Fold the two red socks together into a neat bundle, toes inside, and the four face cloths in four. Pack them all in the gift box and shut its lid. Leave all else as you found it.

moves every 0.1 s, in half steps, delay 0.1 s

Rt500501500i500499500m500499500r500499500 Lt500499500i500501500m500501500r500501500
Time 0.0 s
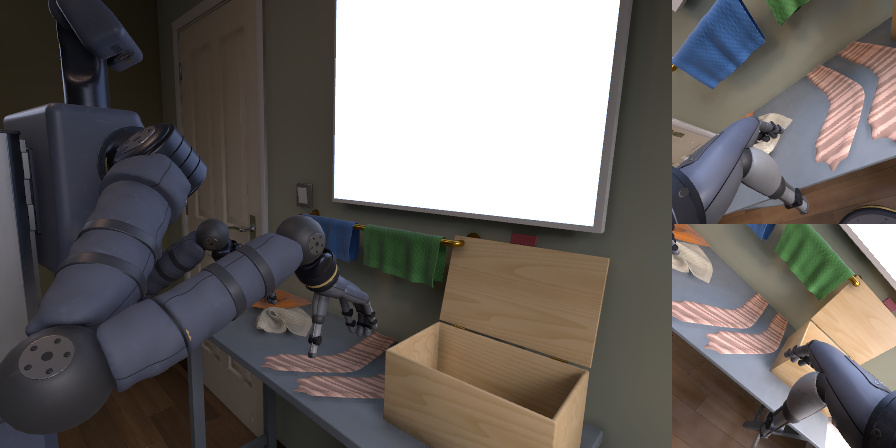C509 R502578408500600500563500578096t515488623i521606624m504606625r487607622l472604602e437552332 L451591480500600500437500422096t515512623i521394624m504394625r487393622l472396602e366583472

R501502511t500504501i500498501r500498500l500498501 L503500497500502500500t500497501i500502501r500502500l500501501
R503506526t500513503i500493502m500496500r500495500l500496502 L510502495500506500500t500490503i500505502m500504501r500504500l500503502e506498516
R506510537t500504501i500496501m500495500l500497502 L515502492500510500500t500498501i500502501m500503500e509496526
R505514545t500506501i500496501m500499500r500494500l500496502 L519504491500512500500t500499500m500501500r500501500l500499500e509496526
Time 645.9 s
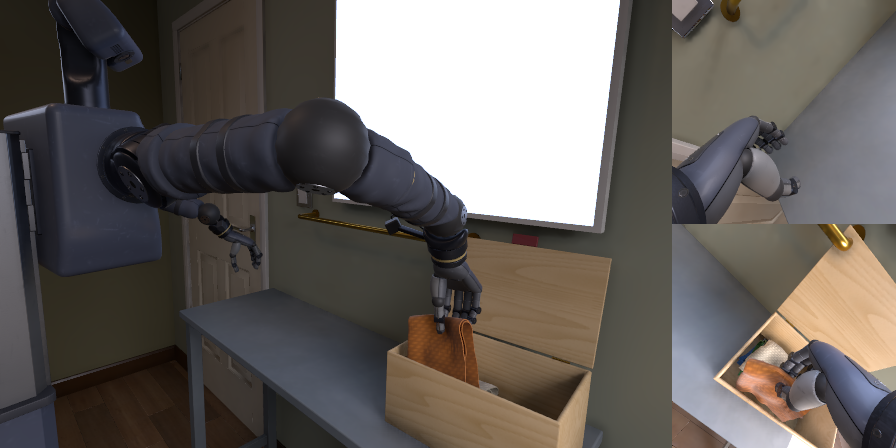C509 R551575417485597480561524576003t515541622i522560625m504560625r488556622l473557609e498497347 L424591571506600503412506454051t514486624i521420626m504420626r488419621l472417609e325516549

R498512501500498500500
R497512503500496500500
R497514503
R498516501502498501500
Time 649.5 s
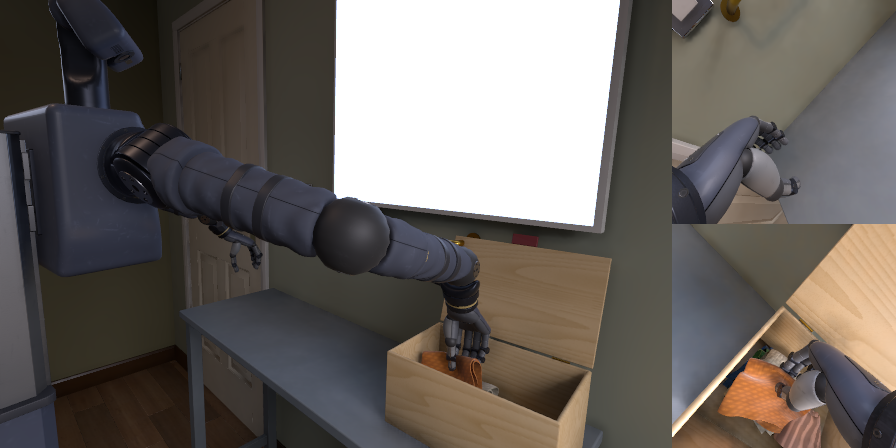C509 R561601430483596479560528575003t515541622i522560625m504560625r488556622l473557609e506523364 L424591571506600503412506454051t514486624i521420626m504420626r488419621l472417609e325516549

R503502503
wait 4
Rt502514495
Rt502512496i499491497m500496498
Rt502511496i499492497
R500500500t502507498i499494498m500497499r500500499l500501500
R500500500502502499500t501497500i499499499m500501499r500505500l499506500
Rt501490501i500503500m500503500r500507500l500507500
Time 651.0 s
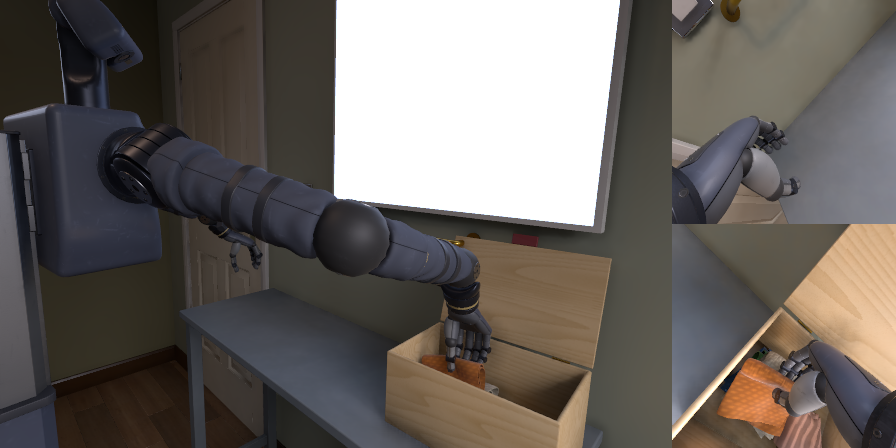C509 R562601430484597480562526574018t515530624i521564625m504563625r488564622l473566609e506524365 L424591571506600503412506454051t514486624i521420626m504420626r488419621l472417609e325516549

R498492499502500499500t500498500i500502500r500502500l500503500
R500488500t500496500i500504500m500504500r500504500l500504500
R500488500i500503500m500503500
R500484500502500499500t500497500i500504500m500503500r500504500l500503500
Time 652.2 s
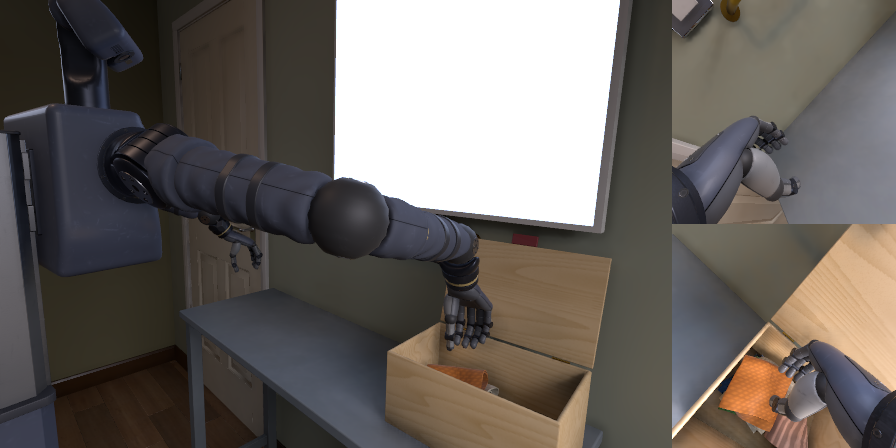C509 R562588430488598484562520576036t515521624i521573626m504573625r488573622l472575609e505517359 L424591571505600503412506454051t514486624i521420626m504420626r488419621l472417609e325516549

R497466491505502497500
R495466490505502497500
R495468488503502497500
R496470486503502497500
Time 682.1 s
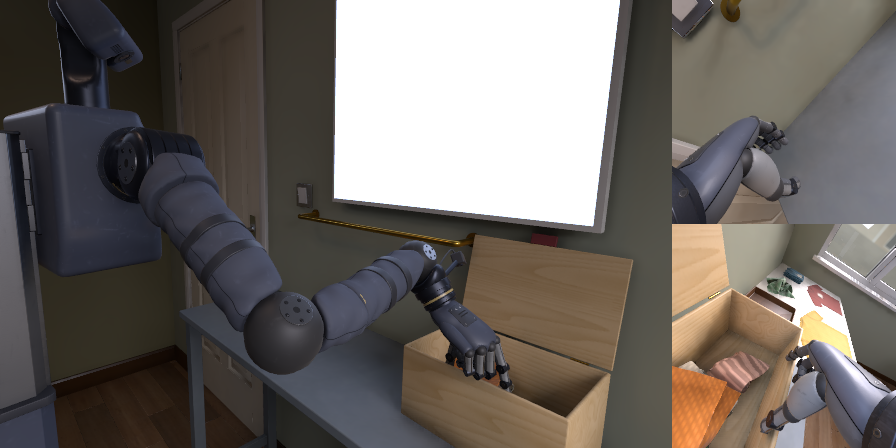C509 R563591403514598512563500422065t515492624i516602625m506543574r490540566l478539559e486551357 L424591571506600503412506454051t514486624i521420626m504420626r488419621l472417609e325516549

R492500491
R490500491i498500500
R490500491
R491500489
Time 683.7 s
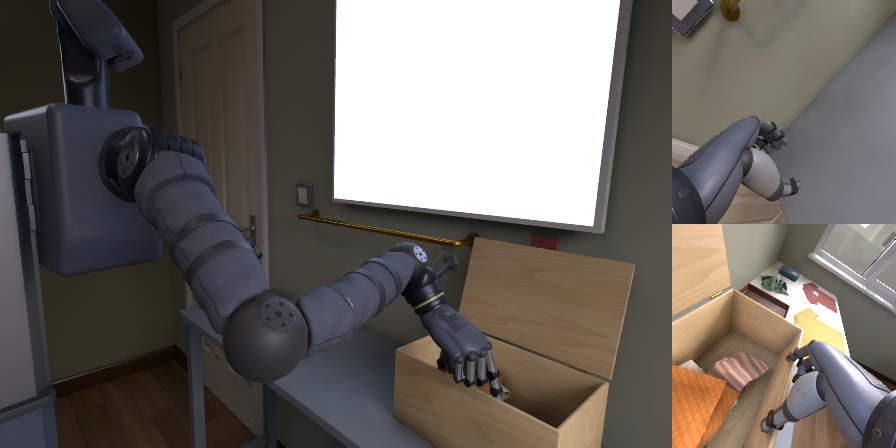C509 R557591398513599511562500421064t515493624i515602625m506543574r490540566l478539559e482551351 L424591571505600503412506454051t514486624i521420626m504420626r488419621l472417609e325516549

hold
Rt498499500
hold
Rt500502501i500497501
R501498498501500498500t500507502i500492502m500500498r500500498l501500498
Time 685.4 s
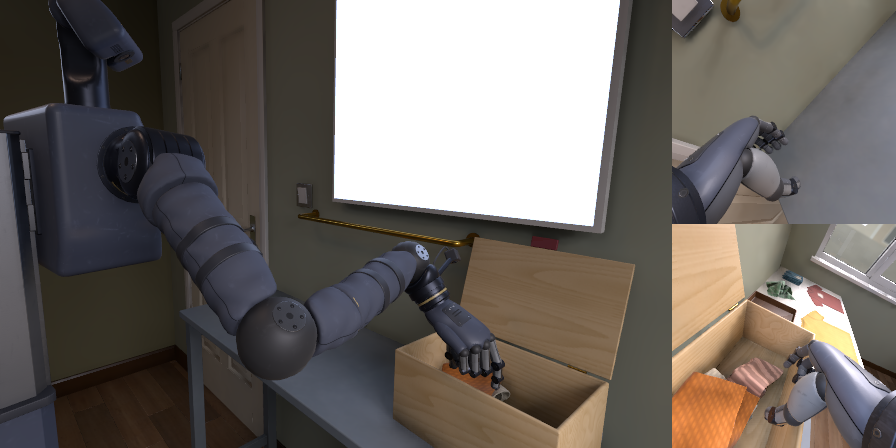C509 R563590405520597515562500421043t515507625i515585625m506543574r490540566l479539559e484553356 L424591571505600503412506454051t514486624i521420626m504420626r488419621l472417609e325516549

R520502533504500495500t500507500i500490500m499500500e514504523
R519502535504500493500t500510500i500488500m500500501e513508527
R519504535506500493500t500510500i500488500
R521504533506500495500t500509500i500489500r500499500
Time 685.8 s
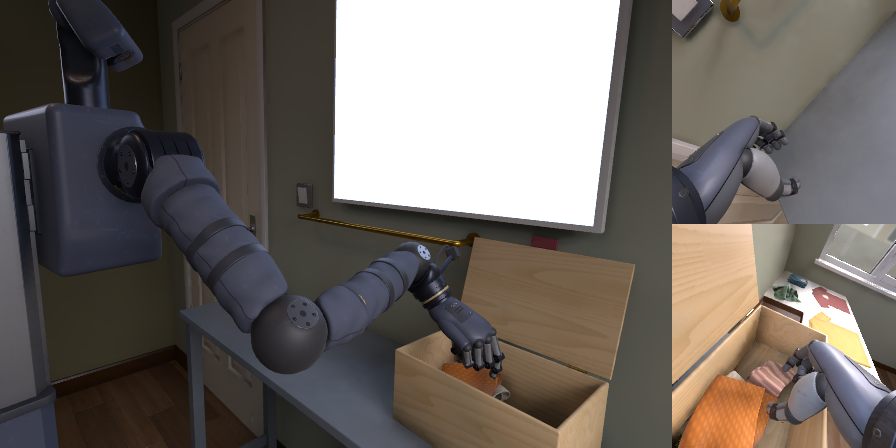C509 R567591413524595518562499422031t515513625i515576626m506543574r490541566l479539559e487554362 L424591571505600503412506454051t514486624i521420626m504420626r488419621l472417609e325516549

R523504534504500495500t500509500i501487500
R523506534504500495500t500510500i500494500
R525506535504500495500t500511500i500494500
R525508535504500495500t500512500i500494500
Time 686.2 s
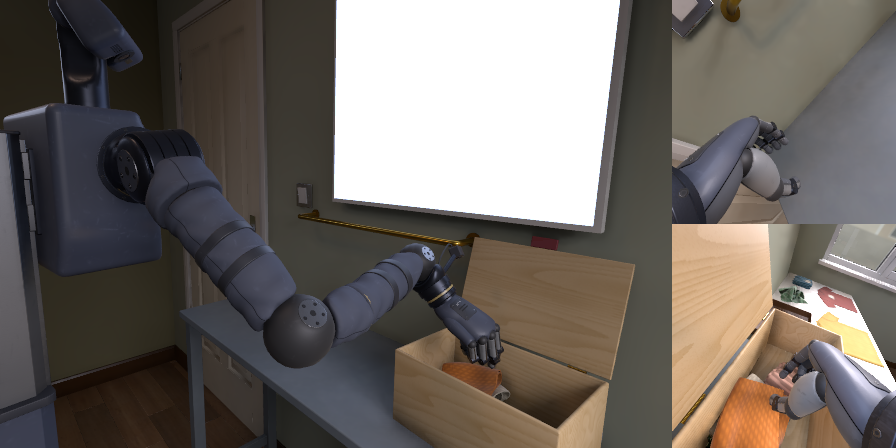C509 R573592421527594521562500422014t515524625i515564626m506543575r490540566l479539559e489556369 L424591571506600503412506454051t514486624i521420626m504420626r488419621l472417609e325516549

R523510534504500495500t500506500
R523510530504500495500t500506500i501493500
R520510525t500506500i501494500
R517510520i501494500
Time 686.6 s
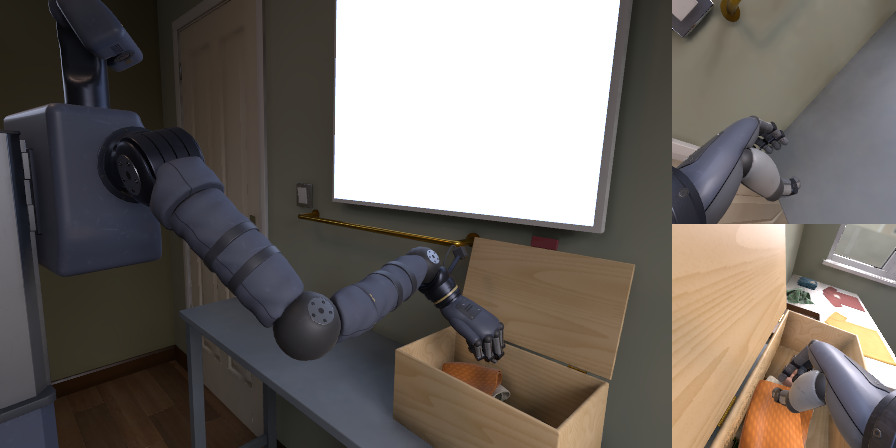C509 R578594428530592524562500422001t515534625i516557626m506543575r490540566l479539559e491558377 L424591571505600503412506454051t514486624i521420626m504420626r488419621l472417609e325516549

R514512517t500506499i501494499
R511514512t500505499i501496499
R508516509t500506498i501494498m500500499r500501499l500500499
R507516506t500508497i501492497m500500497r500500497l500500497
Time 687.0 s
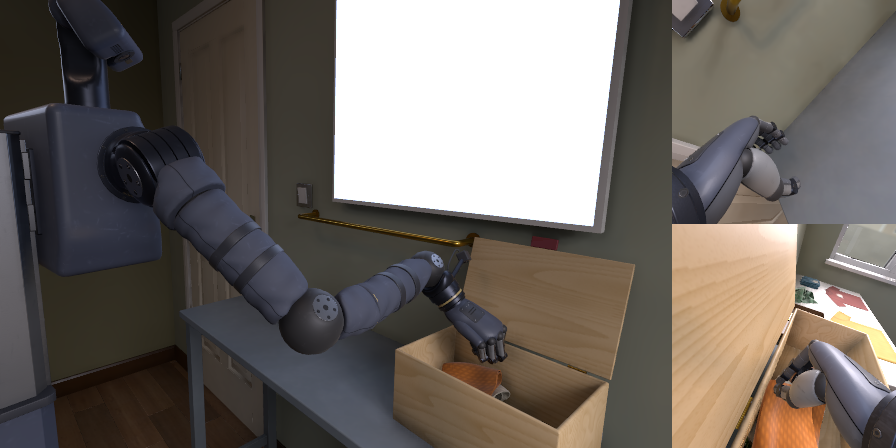C509 R581597431530592524562499422000t515539625i517552626m506543575r490540566l479539559e493559383 L424591571506600503412506454051t514486624i521420626m504420626r488419621l472417609e325516549

R503516503t500504498i500495498
R502514501t500504499m500500497r500500497l501500497
R500512500i501496499m500500497r500501498l500501498e501498498
R500512500m500500497r500501498
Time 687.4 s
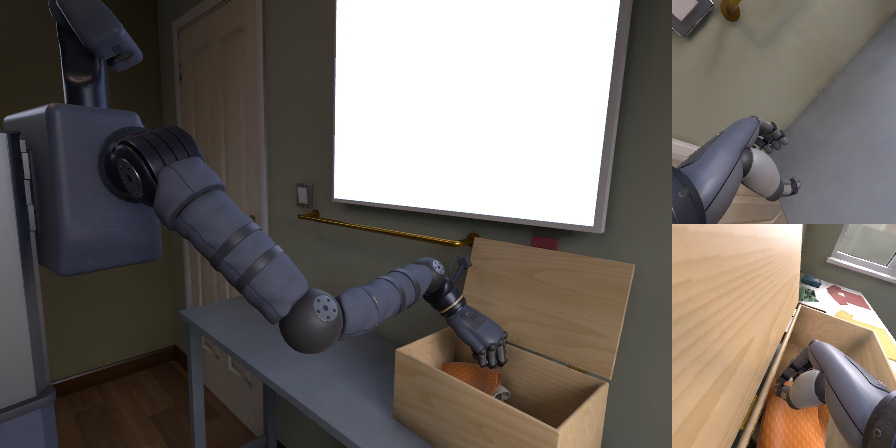C509 R582601432531592524562500422000t515540624i517551625m506544571r490540563l479539556e492559385 L424591571506600503412506454051t514486624i521420626m504420626r488419621l472417609e325516549

R500510500
R500510500t501507498i501492497m500500498r499501498l500500499
R500508500m500500497r499501498l500500498
R500508500r500501498l500501498
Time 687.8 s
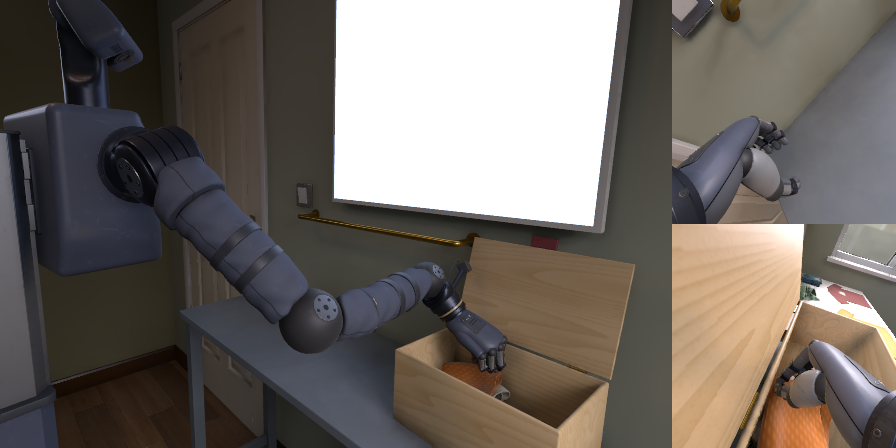C509 R582603432531592524562499422000t515540624i517551625m506544568r490541560l478540555e492559385 L424591571506600503412506454051t514486624i521420626m504420626r488419621l472417609e325516549

R500506500m500501498r500501498
Rm500501498r500501498
Rl501500499
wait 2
R498502499
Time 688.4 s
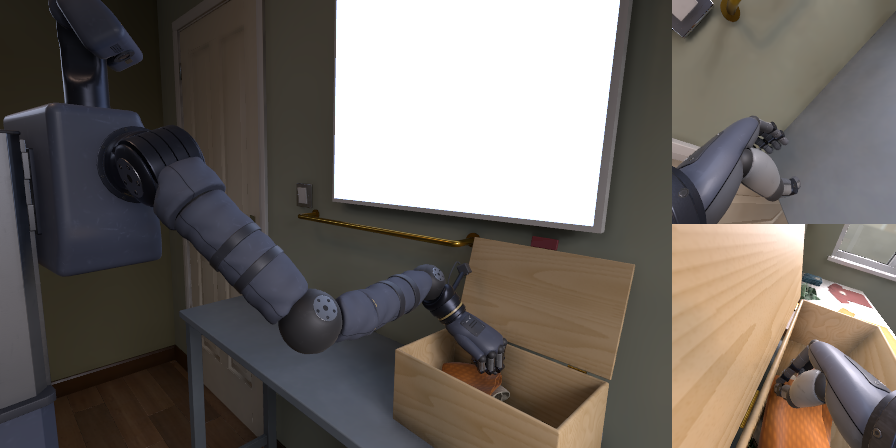C509 R582604432531592524562499422000t515540624i517551625m506545565r490543558l479541552e492560385 L424591571506600503412506454051t514486624i521420626m504420626r488419621l472417609e325516549

R498504499502500501500
R499504498
R499504498
R499504498
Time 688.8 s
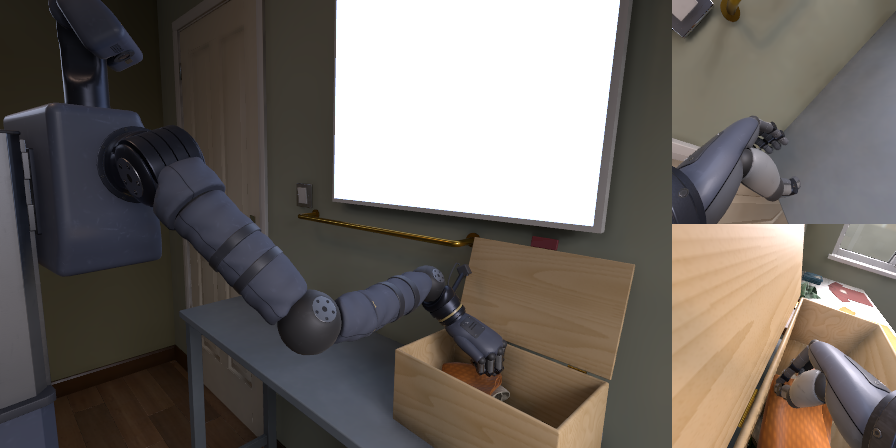C509 R582605432530592524562500422000t515540624i517551625m506545565r490543558l479541552e492560385 L424591571506600503412506454051t514486624i521420626m504420626r488419621l472417609e325516549

R499504498
R497504497
R497502495
R495502494
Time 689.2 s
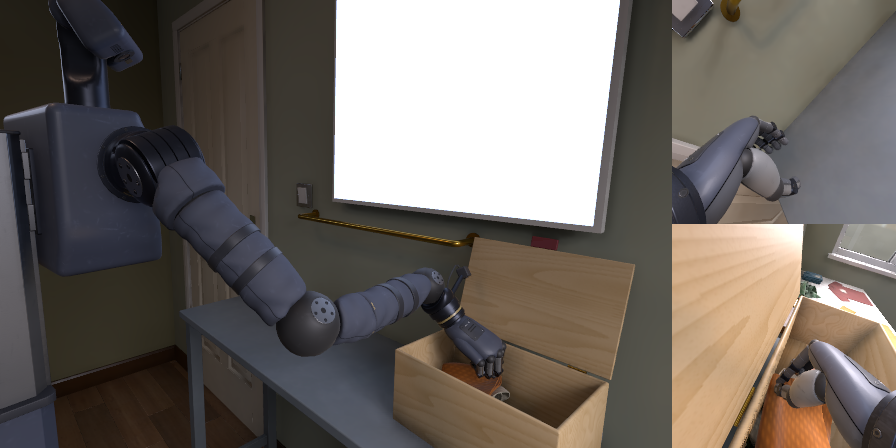C509 R581606431530592524562500422000t515540624i517551625m506545565r490543558l479541552e491560384 L424591571506600503412506454051t514486624i521420626m504420626r488419621l472417609e325516549

R495502494
R494502492
R494500492
R494500492
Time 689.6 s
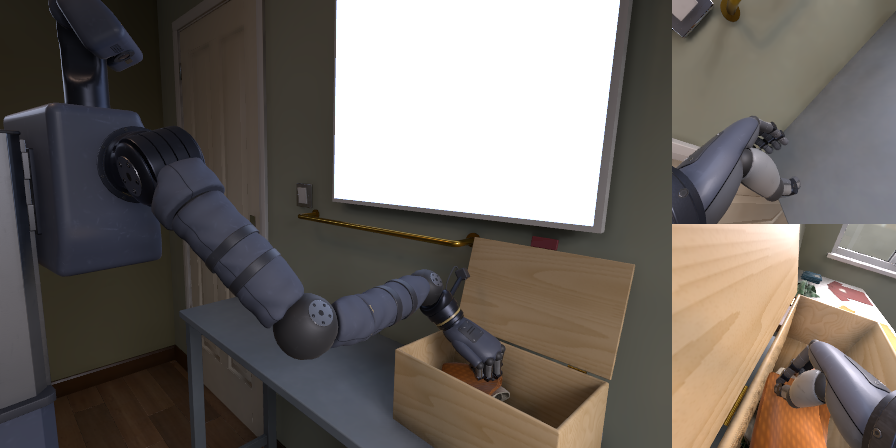C509 R580606430530592524562500422000t515540624i517551625m506545565r490543558l479541552e491561383 L424591571506600503412506454051t514486624i521420626m504420626r488419621l472417609e325516549

R494500492
R492502491
R494502492
R495500494
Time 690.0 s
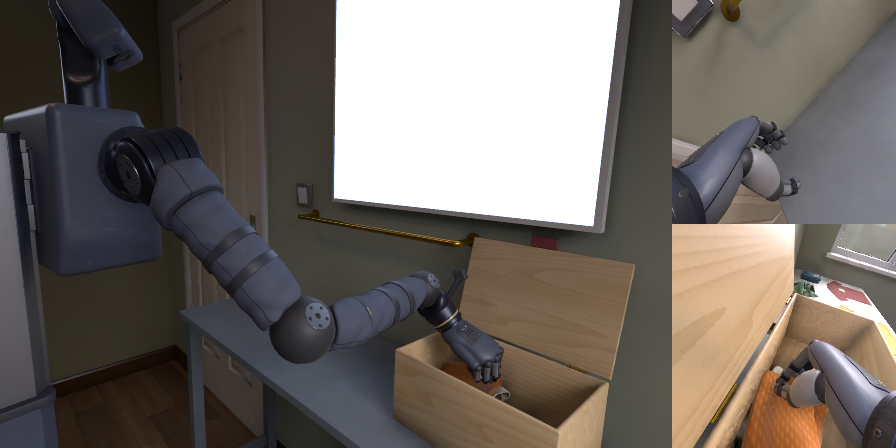C509 R579606428530592524562500422000t515540624i517551625m506545565r490543558l479541552e490561380 L424591571506600503412506454051t514486624i521420626m504420626r488419621l472417609e325516549

R495500494
R497500497
hold
hold
hold
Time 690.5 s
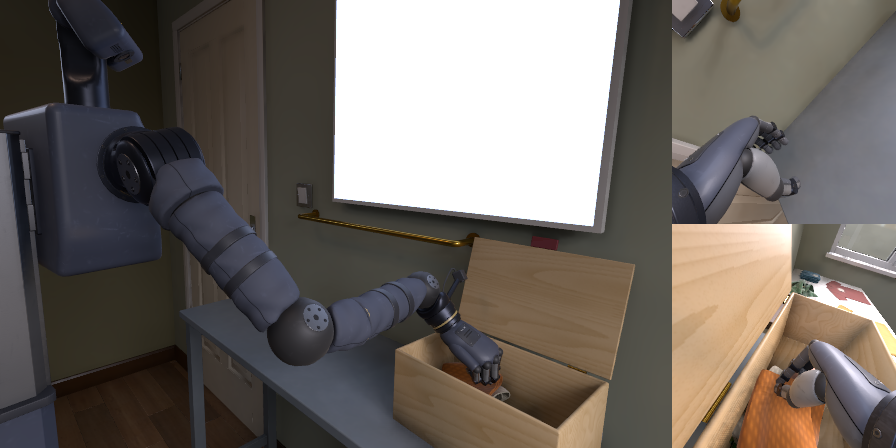C509 R578606427530592524562500422000t515540624i517551625m506545565r490543558l479541552e489561379 L424591571506600503412506454051t514486624i521420626m504420626r488419621l472417609e325516549

R500494500
R500490500
R500486500
R500484500501498498500
R502482501
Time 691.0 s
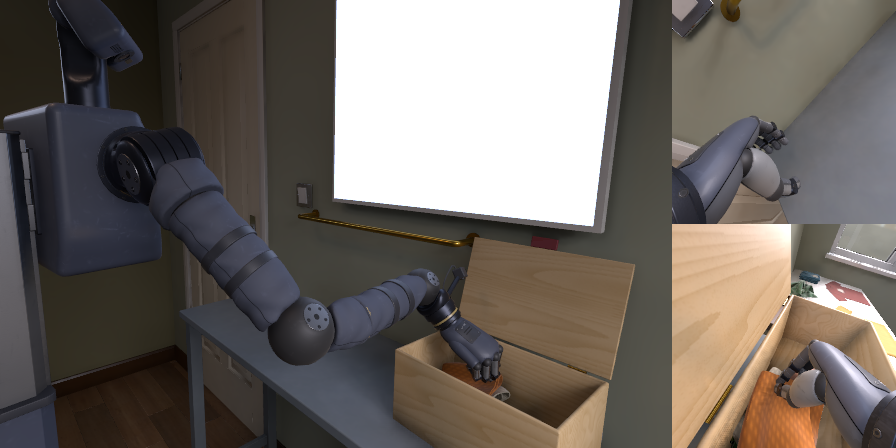C509 R578605427530592524562500422000t515540624i517551625m506545565r490543558l479541552e489561379 L424591571506600503412506454051t514486624i521420626m504420626r488419621l472417609e325516549

R503484503500500500500
R507482506
R506484508t501504499i501496499
R507486511m500500501r500499501l500500501
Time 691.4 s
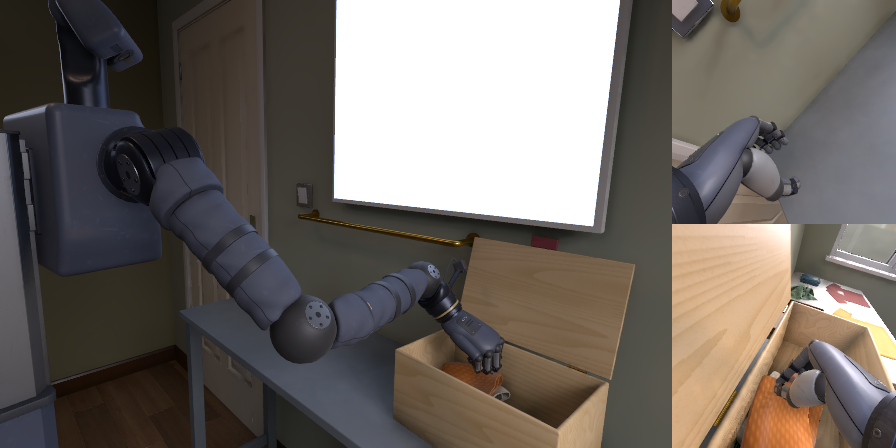C509 R579601428531592525563500422000t515540624i517551625m506545565r490543558l479541552e490560379 L424591571506600503412506454051t514486624i521420626m504420626r488419621l472417609e325516549

R511490514m500499502r500499502l500499502
R511498514m500499503
R509502511
R508504509r500500501
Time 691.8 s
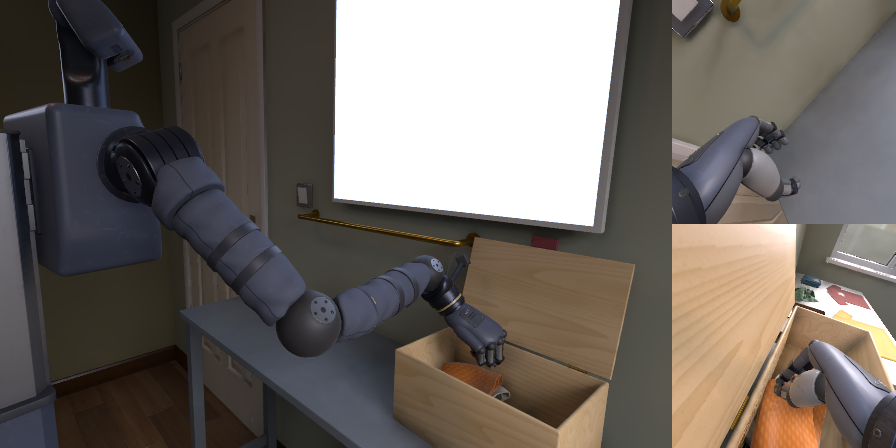C509 R581599431531592525562500422000t515540625i517551626m506544566r490541559l478540554e492559382 L424591571506600503412506454051t514486624i521420626m504420626r488419621l472417609e325516549

R506506508t500504498l501500501
hold
hold
Ri500497499
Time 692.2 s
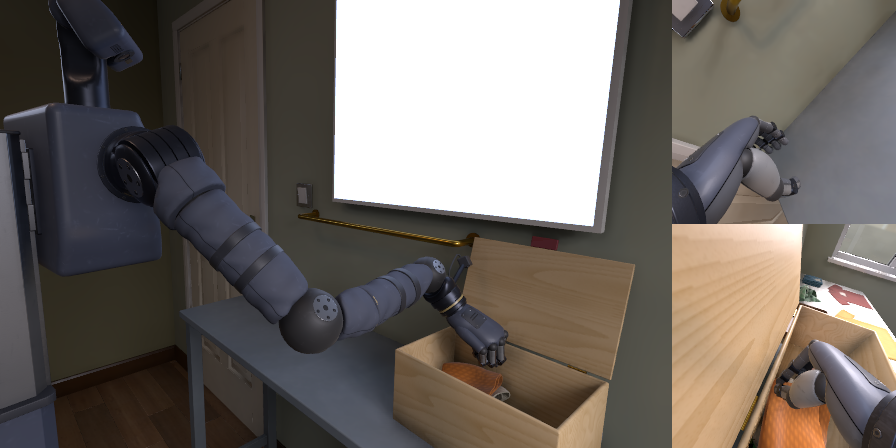C509 R582600432531592525563500422000t515539624i517551625m506544568r490541560l479540555e492559384 L424591571506600503412506454051t514486624i521420626m504420626r488419621l472417609e325516549

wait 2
R500504500i501497499e503496497
R500508500
R500510500i501498499
R500512500m500500501
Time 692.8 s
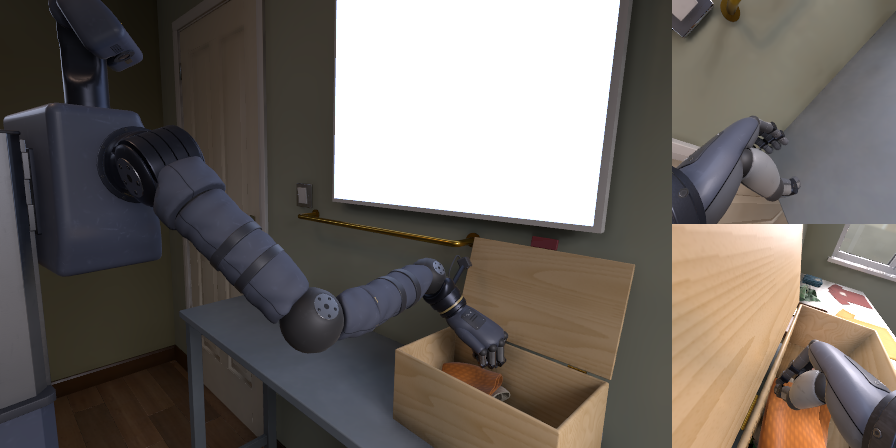C509 R582601432531592525562500422000t515539624i517550625m506544568r490542560l479540555e493559384 L424591571506600503412506454051t514486624i521420626m504420626r488419621l472417609e325516549

R501514498t500504499i500500499r500500501
R501514498m500500502l500500501
R500514500
R500514500i500501500r500499501
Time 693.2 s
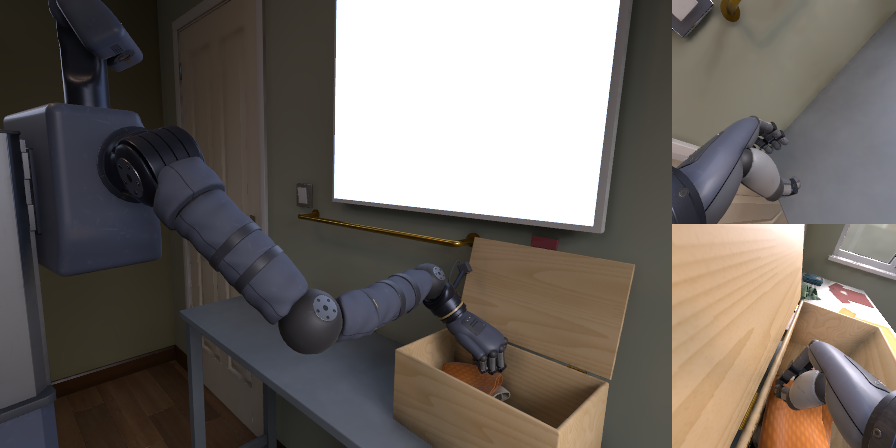C509 R582604432531592525563500422000t514538624i518549625m506544569r490541561l479540555e492560384 L424591571506600503412506454051t514486624i521420626m504420626r488419621l472417609e325516549

R500514500t501509497i501495498m500500499r500500499l500500499
R498514499m500500497r500500498l500500498
R498512499r500500497
R499510498t501510497i500495498m500500497r500501497l500501498
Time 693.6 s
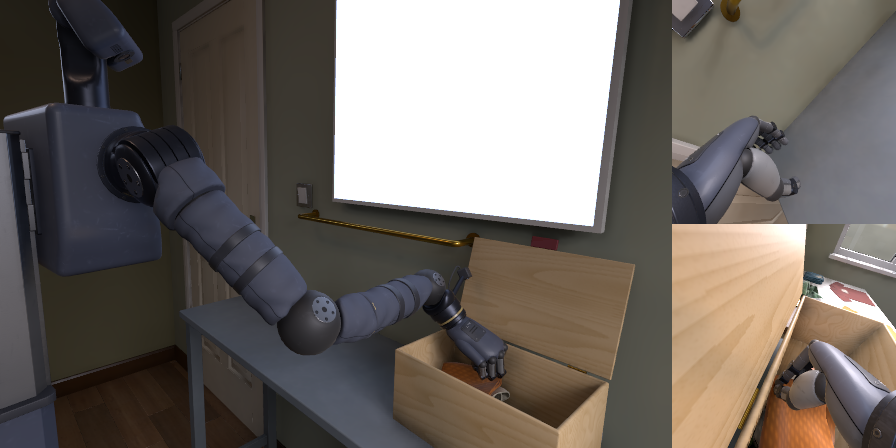C509 R582607432531592525562500422000t514538624i518548625m506544568r490541561l478540555e492560385 L424591571506600503412506454051t514486624i521420626m504420626r488419621l472417609e325516549

R497508497m500501498
R495506496m500501498
R495504496
R497502495t502511498i501494498l501500499
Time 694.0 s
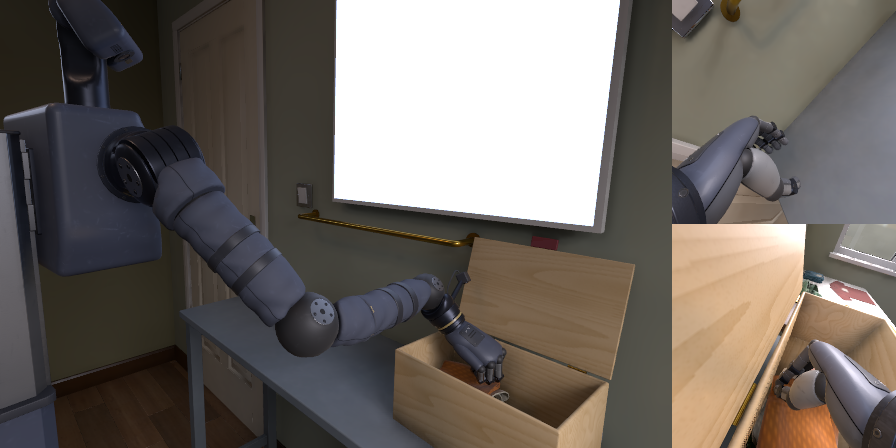C509 R582609431531592525563500422000t514538624i517548624m506544565r490542558l478541553e491561385 L424591571506600503412506454051t514486624i521420626m504420626r488419621l472417609e325516549

R497500495
R495500494
R493502494t501511497i501492497
R494502492
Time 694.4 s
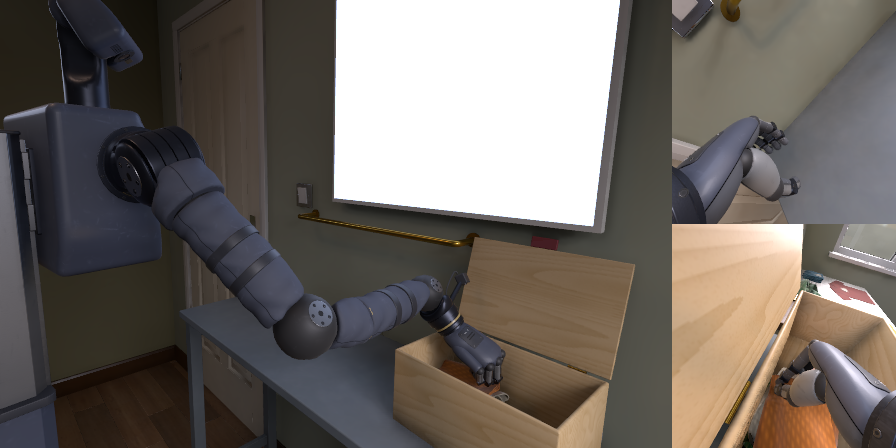C509 R581609430531592525563500422000t514539625i517549625m506545565r490542558l479541552e490561383 L424591571506600503412506454051t514486624i521420626m504420626r488419621l472417609e325516549

R496500493
R495500494
R495500494
R495500494
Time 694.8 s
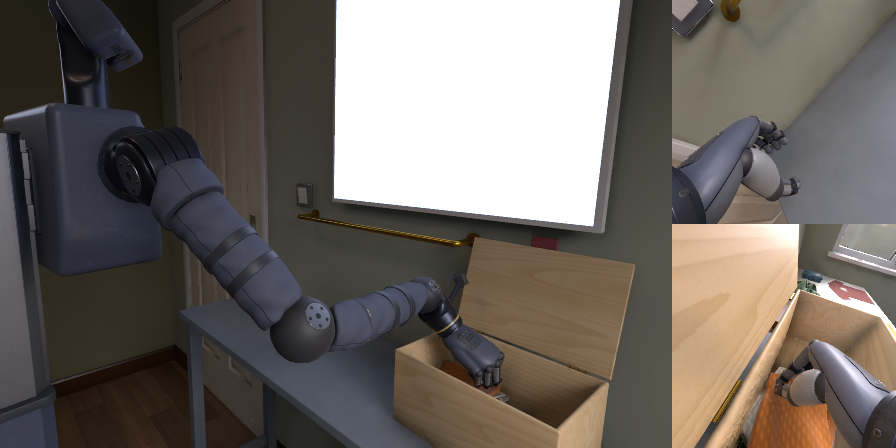C509 R580609429531592525562500422000t514540625i517550625m506545565r490542558l479541552e489561382 L424591571506600503412506454051t514486624i521420626m504420626r488419621l472417609e325516549

R495500494
R497500495t502510497
hold
hold
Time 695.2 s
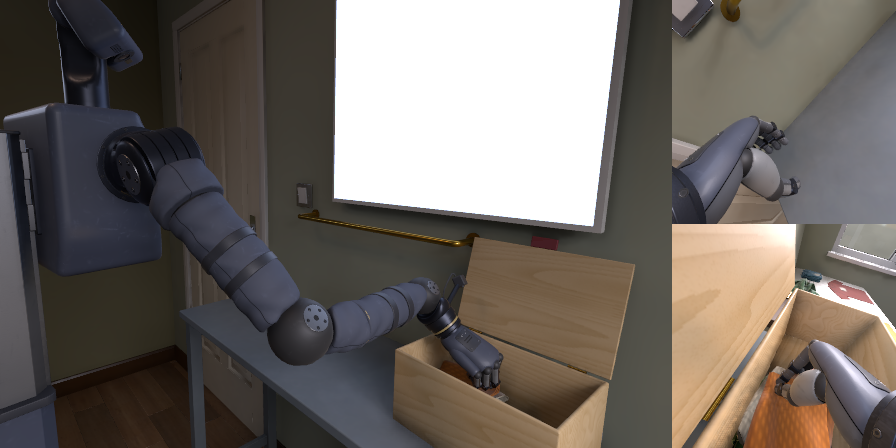C509 R579609428531592525562500422000t514540625i517550625m506545565r490542558l479541552e489562380 L424591571506600503412506454051t514486624i521420626m504420626r488419621l472417609e325516549

hold
R498494499
R498486499
R499482498
R501482498
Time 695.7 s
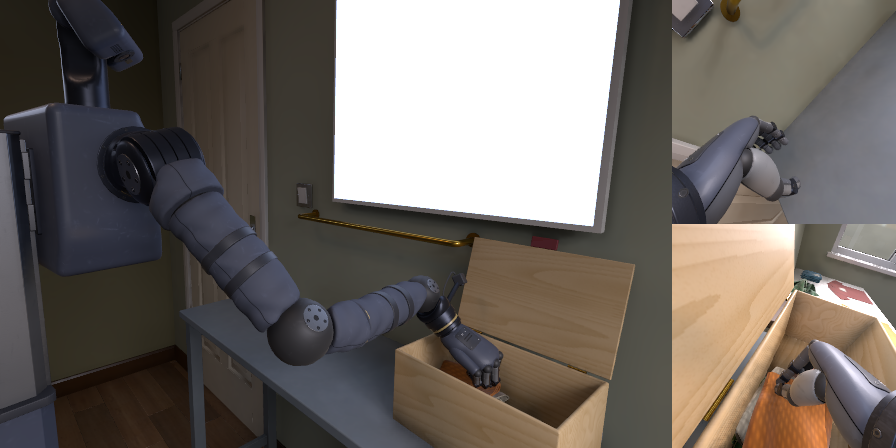C509 R579608428531592525563500422000t514540625i517550625m506545565r490542558l479541552e489561380 L424591571506600503412506454051t514486624i521420626m504420626r488419621l472417609e325516549

R500480500
R498478499
R499476498t502507498i501495498m500500502r500500501l500500501e507490490
R499474498t501503499i500500499m500500506r500500502l500499503e507488490
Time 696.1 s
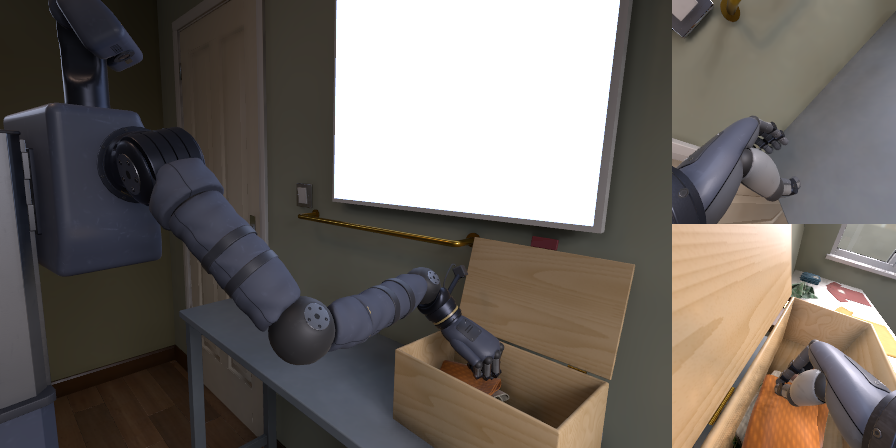C509 R578604427531592525562500422000t514540625i517550625m506545565r490542558l479541552e490560378 L424591571505600503412506454051t514486624i521420626m504420626r488419621l472417609e325516549

R499470498t501497499i499507500m500498508r500498506l501498507
R499468498501500498500i499504500m500499507r500499504l500498506
R499466498503500497500t501494500i499506500m500500504
R497462495503500497500r500500502
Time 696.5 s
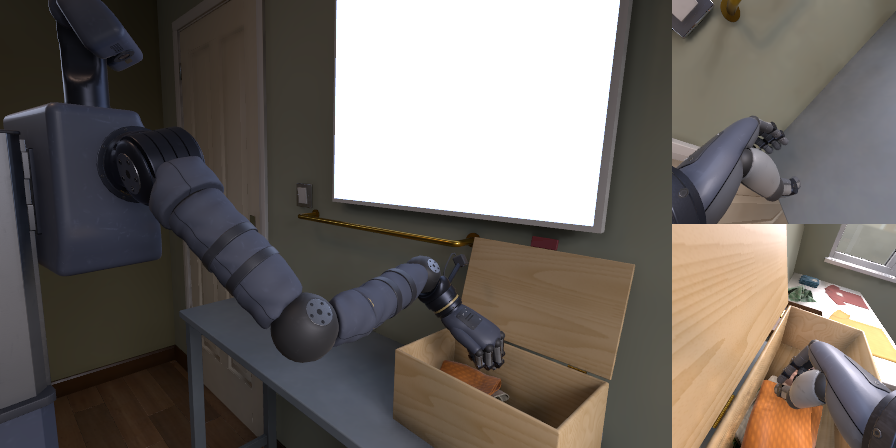C509 R578597427531592525563500422000t515539624i516555625m506543572r490541563l479539558e491558376 L424591571506600503412506454051t514486624i521420626m504420626r488419621l472417609e325516549

R497458491504500495500t500493500i499507500r500499503
R497456489506500495500t500496500i499504500r500500502
R497454489506500493500t500492500i499508500r500500502
R497452489507500492500t500496500i499504500e500486473
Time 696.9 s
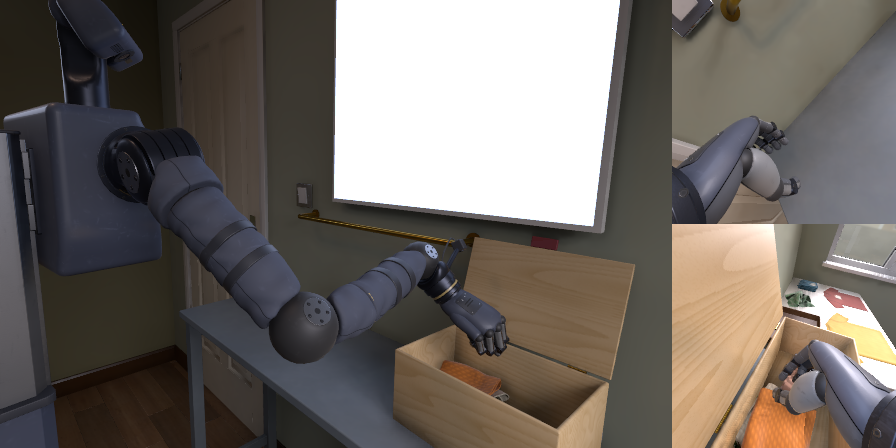C509 R578588425535590528562500422005t515532624i515561625m506544574r490540565l478539559e491556372 L424591571506600503412506454051t514486624i521420626m504420626r488419621l472417609e325516549

R497450489507500490500t500491500i500509500e500484471
R500448487507500490500t500497500i500504500
R501448490507500490500t500492500i500509500
R503448490507500492500t500497500i500503500
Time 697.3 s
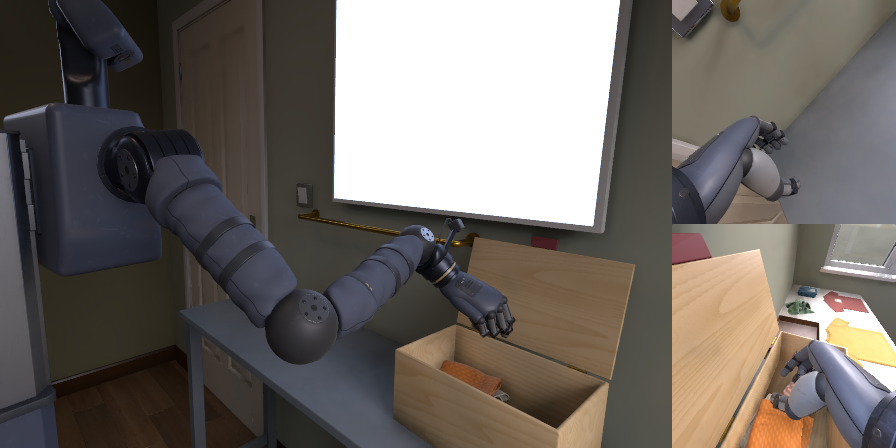C509 R577577423541585533562500422017t515524624i515569625m506544574r490540566l478539559e490554367 L424591571506600503412506454051t514486624i521420626m504420626r488419621l472417609e325516549

R504446493509500492500t500492500i500508500
R506444495509500492500t500497500i500503500
R509442497507500492500t501492500i500508500e509484492
R511440499507500490500t501497500i500503500e512480495
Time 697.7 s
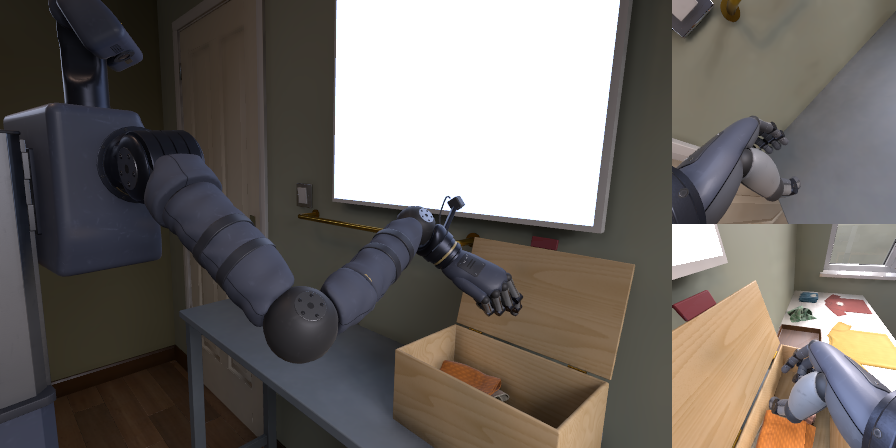C509 R578565421547580538562500422027t515518624i515576625m506544574r490540566l478539559e491552364 L424591571506600503412506454051t514486624i521420626m504420626r488419621l472417609e325516549

R512440501507500490500t500493500i500507500
R514440502507500492500t500497500i500503500
R514444502507500492500t500494500i500505500
R516448503507500492500t500497500
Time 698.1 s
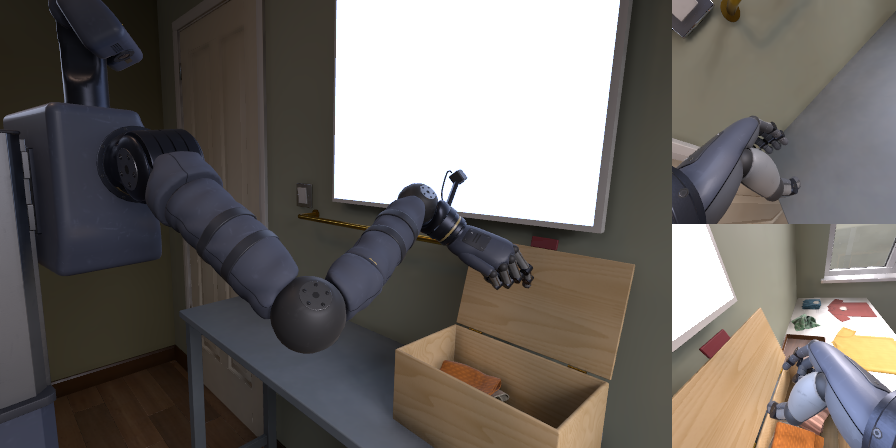C509 R581551422552574542562500422036t515512624i515582625m506544574r490540566l478539559e493548364 L424591571506600503412506454051t514486624i521420626m504420626r488419621l472417609e325516549

R517454505507500492500t500496500i500504500
R517460505507500492500t500497500e513486504
R519464508507500492500
R522466511506500493500i500501500
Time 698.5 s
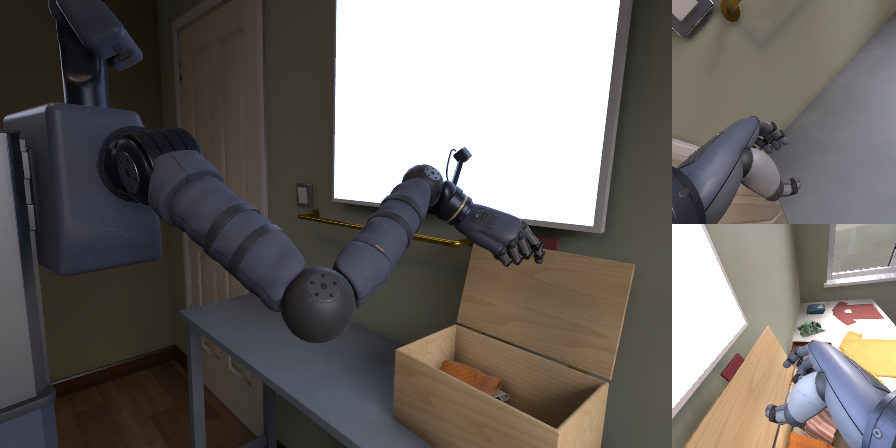C509 R585540423557569545562500422042t515508624i515586625m506544574r490540566l478539559e496545366 L424591571506600503412506454051t514486624i521420626m504420626r488419621l472417609e325516549

R527472516506500493500t500499500
R528474519504500493500
R528482519504500495500
R526488518503500497500
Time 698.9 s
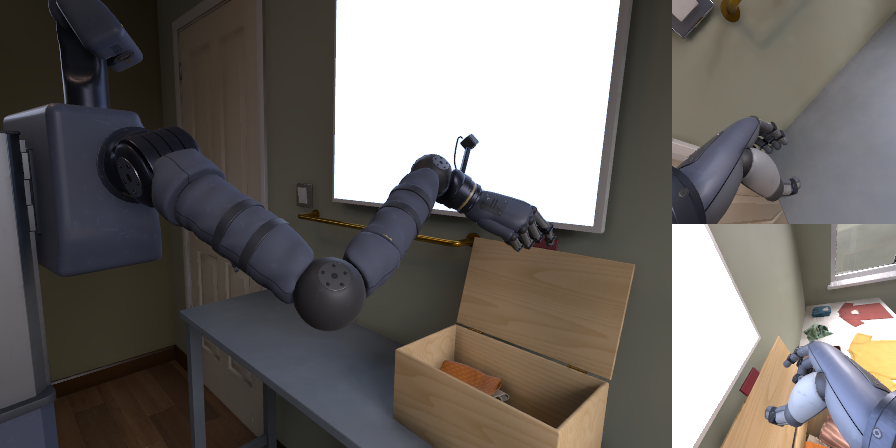C509 R591533426560564548562500422044t515506624i515587625m506544574r490540566l478539559e500543370 L424591571506600503412506454051t514486624i521420626m504420626r488419621l472417609e325516549

R522494517
R519500514501500498500
R517504513
R515506513
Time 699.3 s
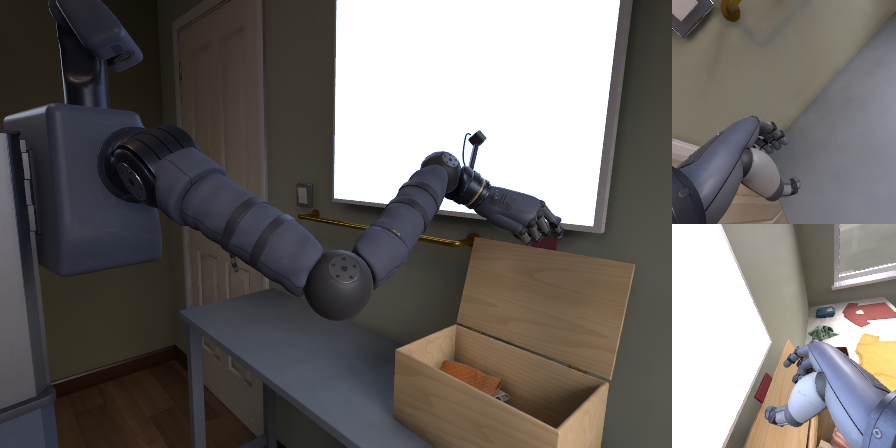C509 R596532430561562549562500422044t515506624i515587625m506544574r490540566l478539559e502542375 L424591571506600503412506454051t514486624i521420626m504420626r488419621l472417609e325516549

R514506510
R512506508
R510506507e503496505
R508506509
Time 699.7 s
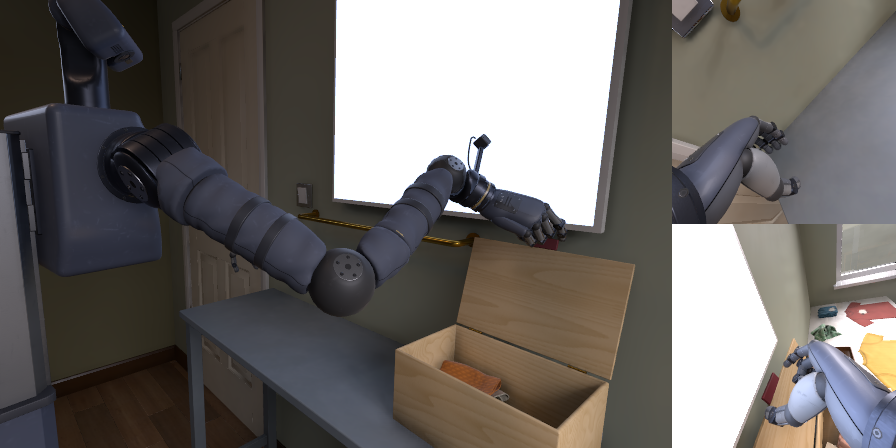C509 R600533432561562549562500422044t515506624i515587625m506544574r490540566l478539559e503542379 L424591571505600503412506454051t514486624i521420626m504420626r488419621l472417609e325516549

R508506507
R508506507
R507506506
R507506506
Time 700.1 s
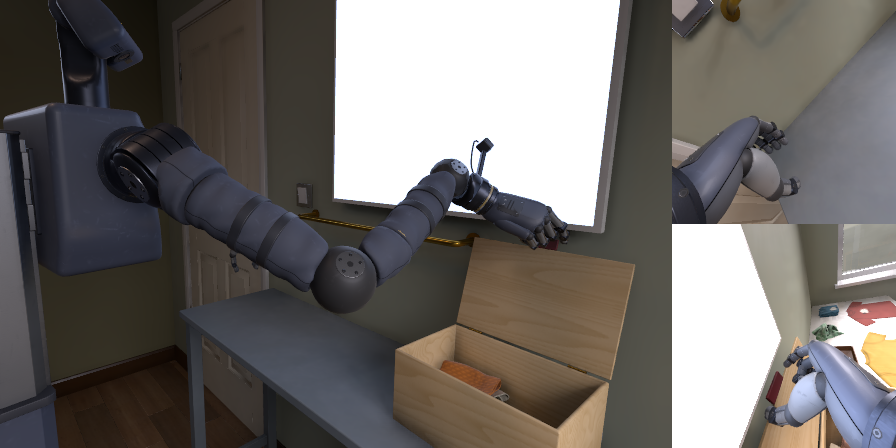C509 R602535434561562549563500422044t515506624i515587625m506544574r490540566l478539559e504542380 L424591571506600503412506454051t514486624i521420626m504420626r488419621l472417609e325516549

R505506506
R505506504
R505506504
R503504503i500499500
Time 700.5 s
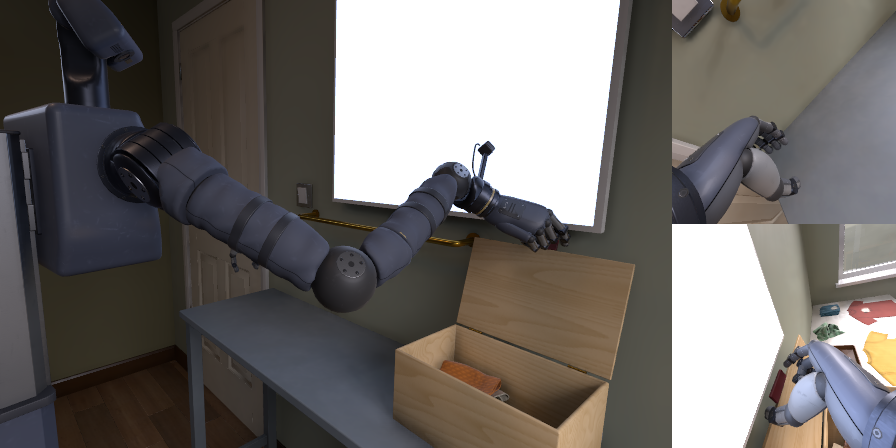C509 R603536435561562549562500422044t515506624i515587625m506544574r490540566l478539559e504542382 L424591571506600503412506454051t514486624i521420626m504420626r488419621l472417609e325516549

R501504502t500501500
R501504502
R501504502
R501504502
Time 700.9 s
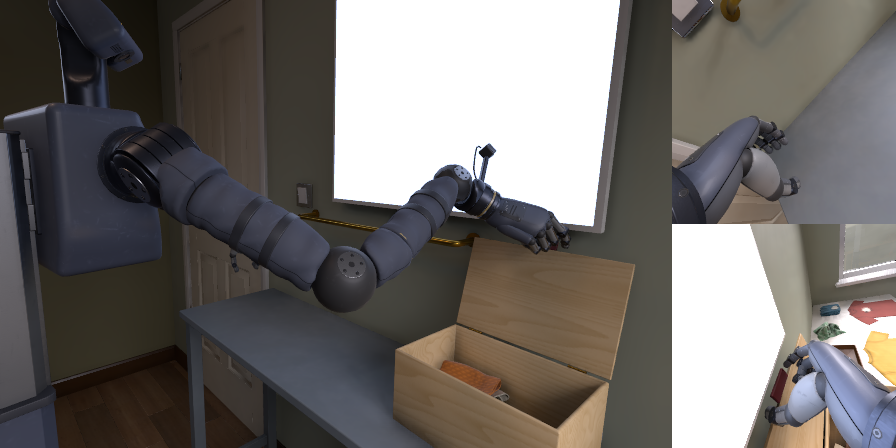C509 R604537436561562549562500422044t515506624i515586625m506544574r490540566l478539559e504543383 L424591571506600503412506454051t514486624i521420626m504420626r488419621l472417609e325516549

hold
hold
hold
Rt500504500i500495500
R501500498
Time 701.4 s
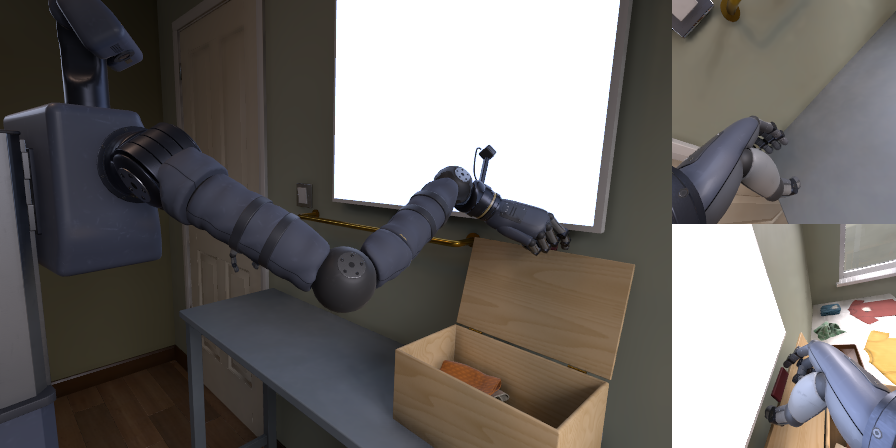C509 R604538436561562549562500422043t515507624i515586625m506544574r490540566l478539559e504543383 L424591571506600503412506454051t514486624i521420626m504420626r488419621l472417609e325516549

Rt500504500
Rt500501500i500498500
Rt500508500i500491500m500500499r500500498l501501499
Rt500502500i500497500m500499500r499500500l501500500
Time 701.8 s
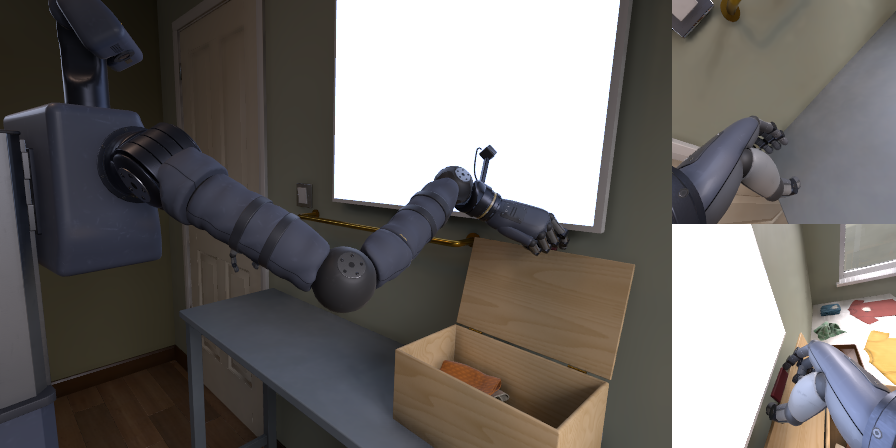C509 R604538436561562549562500422036t515511624i515581625m506544574r490540566l478539559e504543383 L424591571506600503412506454051t514486624i521420626m504420626r488419621l472417609e325516549

Rt500508499i500492499m500500498r500500498l500500499
R498498499t501512498i502487498m500500497r500500497l500500498
Rt501518497i502481496m500500497
Rt501514498i502484497m500500497r500500497l501501497
